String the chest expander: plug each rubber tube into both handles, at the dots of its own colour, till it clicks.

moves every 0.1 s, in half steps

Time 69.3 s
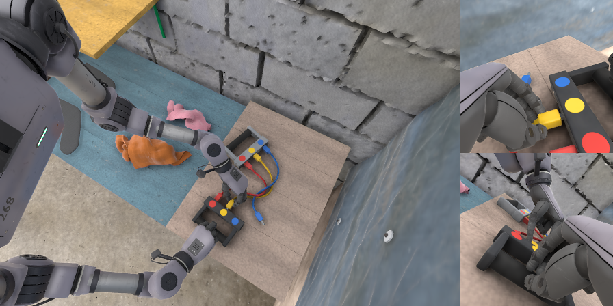C565 R476717278526590535554457572005t515537624i521557625m505558622r488541561l473539555e382652244 L497720304489592463413509549010t512465624i522439626m505442625r488457556l472460551e410653354

R503522507 L477504480495494503500
L477504478
L479506480497498504500
L483506483497502504500
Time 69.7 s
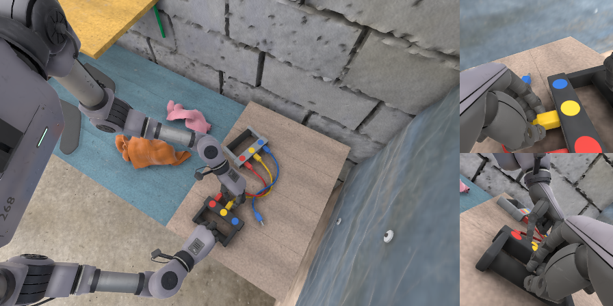C565 R476717279526590534555457572006t515536624i521556625m505557623r488541561l473539555e382652244 L496720303490592462412510546010t510464624i522439626m505441626r488457556l472460551e407653353

R498524502 L491504490500510500500
R496524499 L500502498504518499500
R494524497 L504500501504516499500
L506500503502510498500
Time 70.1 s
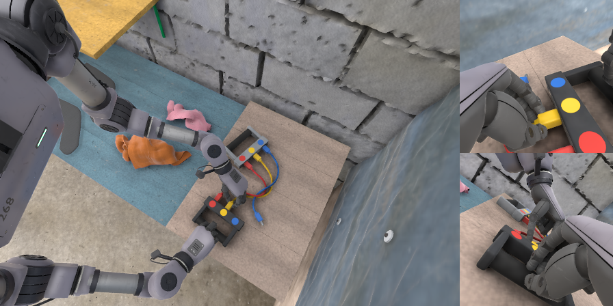C565 R476717278527590535554456572005t515539624i521559626m505560623r488541561l473539555e382652244 L496720303488593465416509554010t513465624i522439626m505442625r488457556l472460551e410653353

R496522499
L504500503
L504500503502502500500
hold
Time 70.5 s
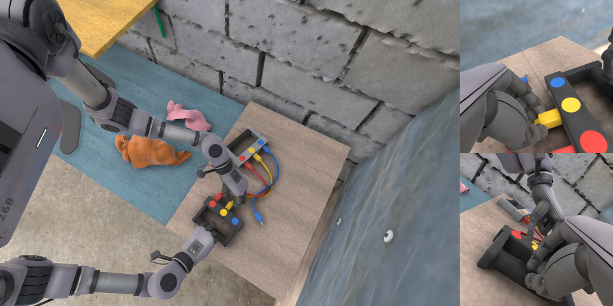C565 R476717278527590535554456571005t515540624i522559626m505560623r488541561l473539555e382652244 L497720303488593466417509555010t513465624i522439626m505443625r488457556l472460551e411653354

hold
R496516501t500504499r500500499 L502500502t506467485
R496510501t500501499i500497499m500498501r500500501l500500501 L502498500t505474489i499516494m500512493r500501502l500501502
R496502501t500495500i500501499m500501501r500499503l500499503 L504488503t503491497i500505498m500502498r500501505l500501504
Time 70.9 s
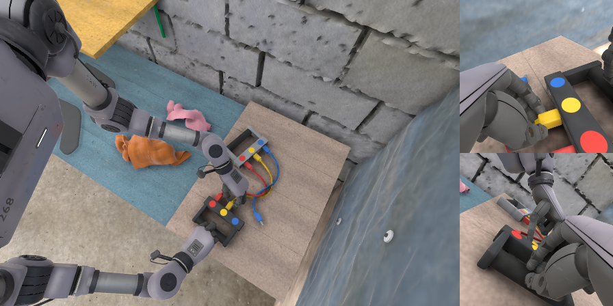C565 R476717278527590534554457572004t515540623i521559626m505560624r488541561l473539555e382652244 L497720303488593466417509555010t513466624i522439626m505443625r488458556l472461552e411653353

R498494500t500491501i500503500m500502502r500499505l500499504 L509474506500498500500t502506500i500495500m500492500r500500507l501502508
R505490497i500504500m500503501r500499504l500499504 L523456506500490500500t502509500i501493499m500489500r500500507
R516490491 L540448503500482500500t502502500i500501499m500497500r500501505
R530492479r500500501 L556460493500472500500t500502500i500500499m500499500r500502504l500500502
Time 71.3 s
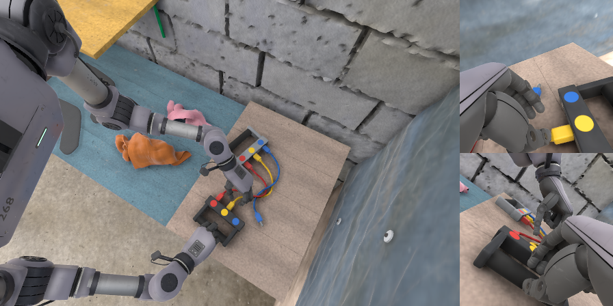C565 R478716277526591534555458572016t515532624i522563625m505563625r489540566l473537560e382652243 L502711304491593465413509548021t515471624i522436625m505435625r489459564l473462559e412653355

R540496468 L565482485498464500500t500502500i500498500m500498500
R540500468 L568502481498462500500t500507500i501492500m500493500
R535500473 L564510480500464500500t500510500i501490501m500490500
R521500485 L551514486500470500500t500509500i501491500m500491500
